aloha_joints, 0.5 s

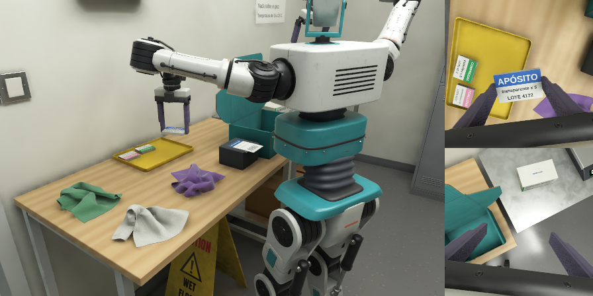R joints -11 136 37 102 124 -81 45, 448 -301 400, 34 -6 -94, -17 -99 0, 128. L joints 112 55 -119 95 101 -78 -6, 484 325 121, 1 0 -100, -68 -74 -1, 89. Torso joints 398. Base. Camera -642 752 536, 80 -46 -38, -50 -87 -1
[1.952, 0.955, -2.072, 1.667, 1.766, -1.364, -0.105, 0.69, -0.193, 2.377, 0.650, 1.788, 2.171, -1.421, 0.789, 1.00, 0.398, 0.000, 0.000, 0.000]

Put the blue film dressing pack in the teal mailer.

[2.069, 1.151, -2.072, 1.973, 1.737, -1.456, 0.346, 0.68, -0.192, 2.377, 0.649, 1.789, 2.170, -1.420, 0.790, 1.00, 0.399, 0.000, 0.000, 0.000]
